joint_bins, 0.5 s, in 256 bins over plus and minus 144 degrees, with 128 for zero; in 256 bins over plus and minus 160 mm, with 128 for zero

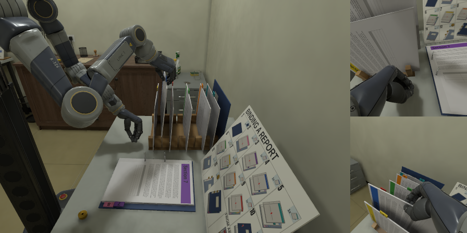R joints 32 44 -65 102 26 -75 61, 538 -44 293, 6 42 -91, 99 -12 2, 0, tips 16 42 123, 20 56 124, 5 54 124, -13 53 121, -28 54 109. L joints 19 16 -84 81 -10 -55 85, 382 -104 50, -7 -39 -92, -99 -6 10, 0, tips 15 -42 124, 22 -51 126, 4 -49 125, -12 -51 122, -28 -53 109. Torso joints 680. Base. Camera 339 -854 561, 26 84 -48, 96 -29 1

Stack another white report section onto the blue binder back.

145 127 131 135 141 124 113 0 128 128 128 128 128 128 128 128 128 128 128 128 128 128 128 128 128 128 128 128 128 128 1 128 128 128 128 128 128 128 128 128 128 128 128 128 128 128 128 128 128 128
